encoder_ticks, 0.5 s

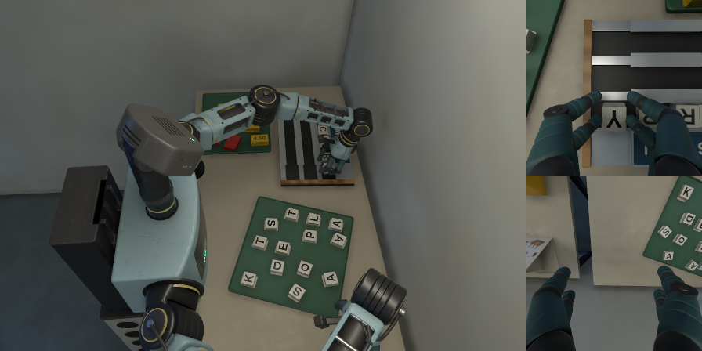R joints 120 60 -95 106 111 -106 -42, 427 -262 302, 0 0 -100, 0 100 0, 112, tips 19 -66 131, 19 66 131, -19 66 131, -19 -66 131. L joints 83 41 -96 52 95 -99 -83, 510 371 52, -37 2 -93, 7 100 0, 32, tips 19 24 131, 19 -24 131, -19 -24 131, -19 24 130. Torso joints 684. Base. Camera 225 -491 1162, 5 60 -80, 100 -8 0
3419,2732,962,3254,3307,844,1570,112,19,-66,131,19,66,131,-19,66,131,-19,-66,131,2990,2517,951,2643,3132,917,1103,32,19,24,131,19,-24,131,-19,-24,131,-19,24,130,684,0,0,2048

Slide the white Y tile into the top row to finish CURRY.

3419,2732,962,3254,3307,844,1570,112,19,-66,131,19,66,131,-19,66,131,-19,-66,131,2975,2510,952,2629,3128,931,1096,33,19,24,131,19,-25,131,-19,-15,129,-19,15,128,683,0,0,2048
